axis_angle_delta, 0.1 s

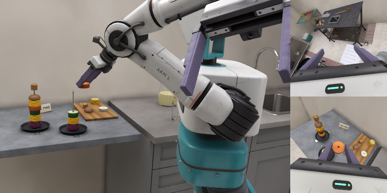R 540 -400 209, 62 -29 -73, -42 -91 1, 51. L 131 486 424, 24 72 -66, 78 -55 -31, 128. Base. Camera 243 891 494, 1 -97 -25, -100 -3 6

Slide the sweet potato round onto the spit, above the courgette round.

right position: 2.1 4.1 1.4; rotation: 0.13 -0.10 0.99 3.0; gripper: 5.0
left position: 0.0 0.0 0.0
base: 0.0 0.0 0.0
